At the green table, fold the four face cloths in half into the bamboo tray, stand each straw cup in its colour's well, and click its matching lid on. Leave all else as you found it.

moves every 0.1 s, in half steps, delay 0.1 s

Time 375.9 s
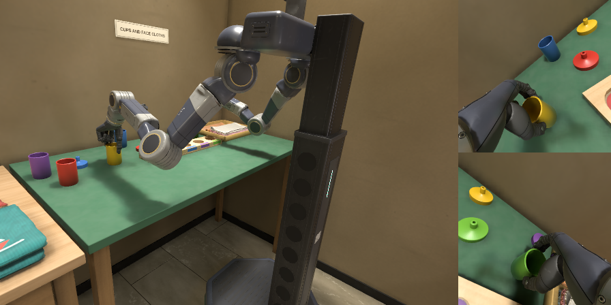C519 R459583598500600500423500564049t515513624i524578625m506577625r490540563l479540557e544561549 L393583492500600500577500436048t515485624i524422625m506420625r490460561l479461555e459555416

Rr500500497l500500498 Lt501485498r500499497l500500498
Rr500500497l500500498
Lr500499498l500499498
R503490500r500501497l500501498 L503488500
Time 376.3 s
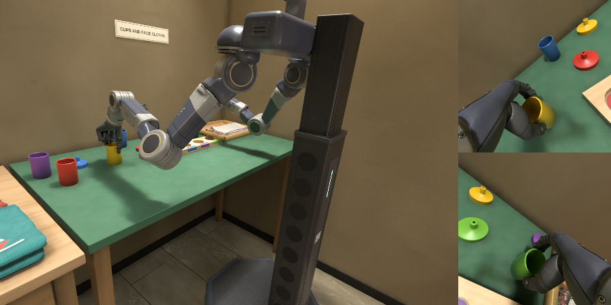C519 R459583598500600500423500564049t515513624i524577625m506576625r490540559l479540554e544561549 L393583492500600500577500436048t515485624i524422625m506421625r490459558l479461553e459555416

R504476499 L503472500
R504466499 L506460500r500499499l500499499
R504464499r499501499l500501499 L508458500e480482496
R507468496 L517464507
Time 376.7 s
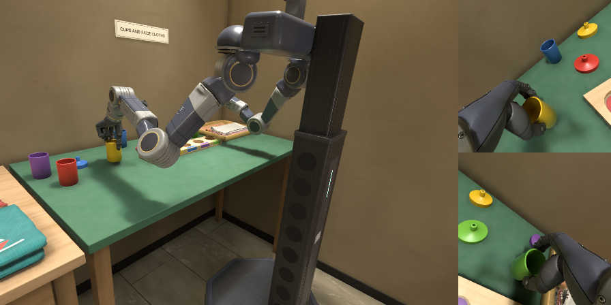C519 R459578598500600500423500564049t515513624i524577625m506576625r490541557l478541552e543560550 L393577492500600500577500436048t515485624i524422625m506421625r490458557l478459551e457553416

R513474494 L528470513r499499499l500499499
R517478493r500502499 L544474525
R522482489 L560478535
R525486483 L567484542
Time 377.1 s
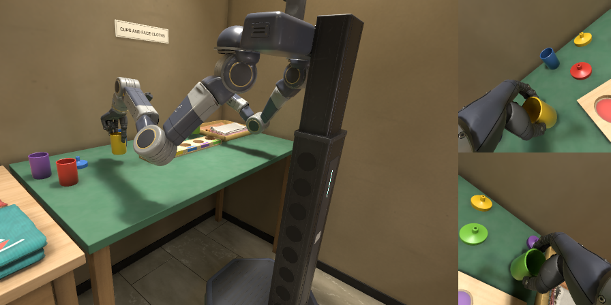C519 R462573596500600500423500564049t515513624i524577625m506576625r490542556l478542551e543560550 L400571496500600500577500436048t515485624i524422625m506421625r490457556l478458551e456553418

R527490482 L567488545
R527494482 L567492548e493500525
R531496481 L565498549
R532496479 L562500549
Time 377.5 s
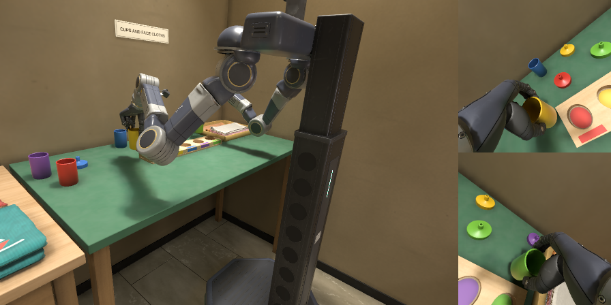C519 R467571592500600500423500564049t515513624i524577625m506576625r490543556l478542551e547563547 L415569506500600500577500436048t515485624i524422625m506421625r490457556l478458551e456554423

R534498478 L562500549
R534498478 L560500549
R534498478 L555500547
R532498479 L550500544e489492536
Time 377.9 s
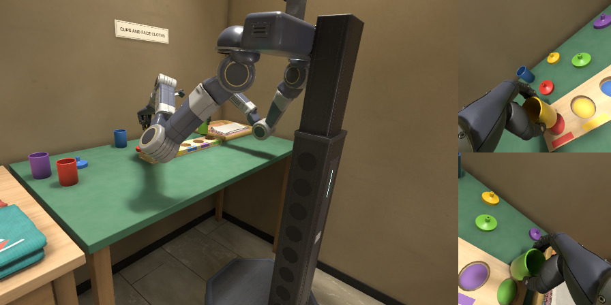C519 R473571588500600500423500564049t515513624i524577625m506576625r490543556l478542551e550566545 L426570516500600500577500436048t515485624i524422625m506421625r490457556l478458551e455555430

R529498482 L545500538
R526502485 L541504534
R524508484 L537512529
R521514487 L530518524
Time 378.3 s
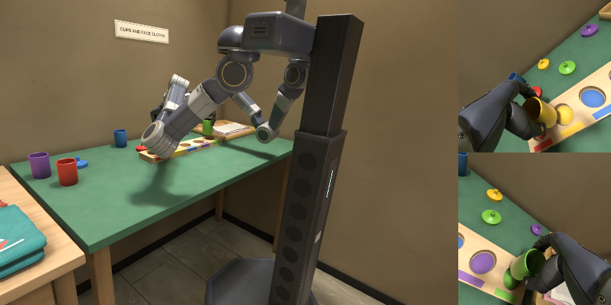C519 R480571584500600500423500564049t515513624i524577625m506576625r490543556l478542551e554569541 L436570525500600500577500436048t515485624i524422625m506421625r490457556l478458551e454554437

R518520490 L524522518
R512516492 L519520512t503485498
R506508495
hold
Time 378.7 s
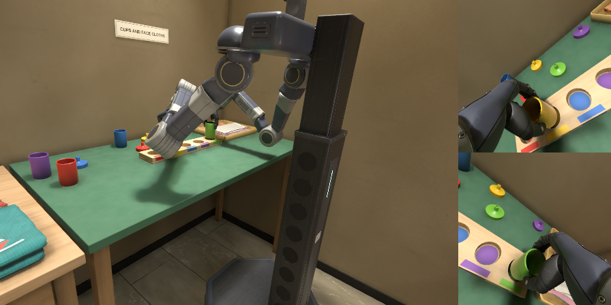C519 R483575582500600500423500564049t515513624i524577625m506576625r490543556l478542551e558571537 L442575530500600500577500436048t516485624i524422625m506421625r490457556l478458550e456556441

hold
hold
Lt500485498
Rt500515498
R501502499 L501502499
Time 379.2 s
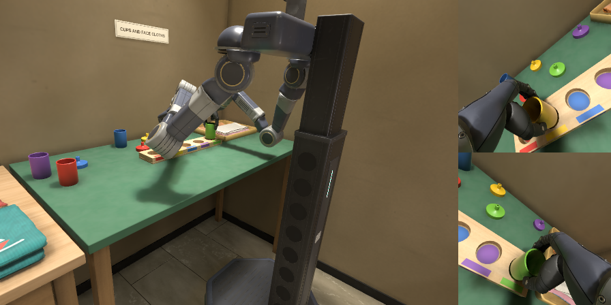C519 R483575582500600500423500564049t515513624i524577625m506577625r490543556l478542551e558571537 L441575530500600500577500436048t516485624i524422625m506421625r490457556l478458550e456556441

R501506499 L501506499
R501510499 L501510499
R501512499 L501512499
R501512499 L501514499
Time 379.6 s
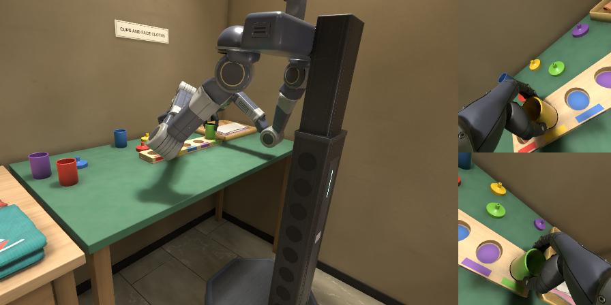C519 R483578582500600500423500564049t514513624i524577625m506577625r490543556l478542551e559572536 L441577530500600500577500436048t516485624i524422625m506421625r490457556l478458551e457557440

R501514499 L501514499
R501512499 L501514499
R501512499 L501512499
R501510499 L501510499
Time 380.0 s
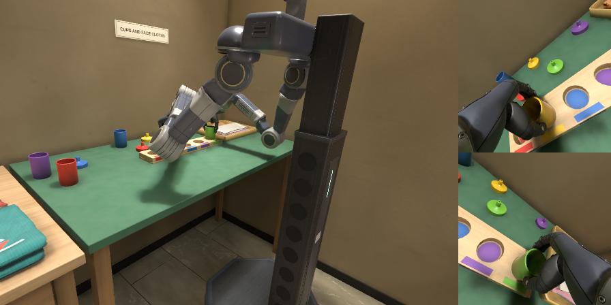C519 R483581582500600500423500564049t514513624i524577625m506577625r490543556l478542551e560572535 L442581530500600500577500436048t516485624i524422625m506421625r490457556l478458550e459558439

R501508499 L501508499
hold
hold
hold
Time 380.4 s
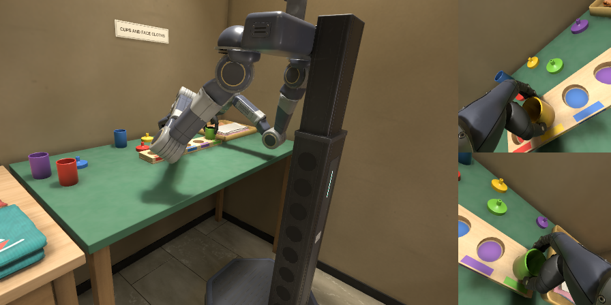C519 R483582582500600500423500564050t514513624i524578625m506577625r490543556l478542551e561573534 L442581530500600500577500436049t516485624i524422625m506421625r490457556l478458551e459558439

Rt501508500i500496500m500497500 Lt500492499i500503499m500503499
Rt500501500i500500501m500499500 Lt500499500i500500501m500500501
Rt500499500i500501500m500501500 Lt500501500i500498500m500498500
Rt500498500i500503500m500503500 Lt500503500i500497500m500497500
Rt500497500i500504500m500504500 Lt500504500i500496500m500496500
Rt500492500i500508500m500509500r500499502l500499501 Lt500508500i500492500m500493500r500501502l500501501
Rt500490500i500511500m500513500r500497503l501498505 Lt500511500i500489500m500490500r501503503l501502505
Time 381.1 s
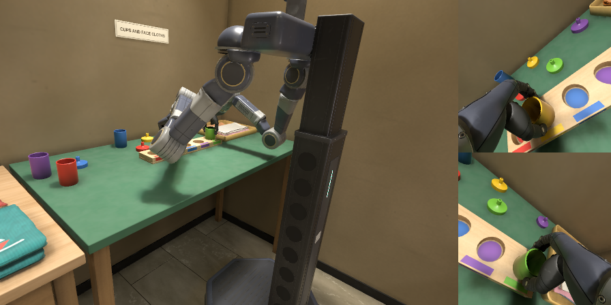C519 R483582582500600500423500564057t514510624i524582626m506581625r490543556l478542551e561573534 L441582530500600500577500436057t516489624i524418626m506417625r490457556l478458551e459558439

Rm500510500r500499505l500499503 Lt499508500r500502506l501501504
Rt501497500r500499503l501498503 Lr500501504l501502504
Rr500500502l501498503 Ll500501504
Rr500500502 Lr500500502l500501504
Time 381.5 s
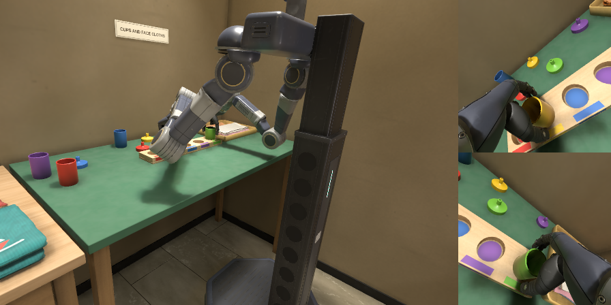C519 R483582582500600500423500564076t515501624i524592626m506592625r490541561l478539556e561573534 L442582530500600500577500436075t515499625i524408626m506408625r490460561l478461556e459558439

Rr500500502l500500502 Lr500500502
Rr500500502 Lr500500502l501500502
Rr500500502l500500501 Lr500500502
Rr500500502l500500502 Lr500500502
R503488500r500500502 L501488499r500500502e489490502
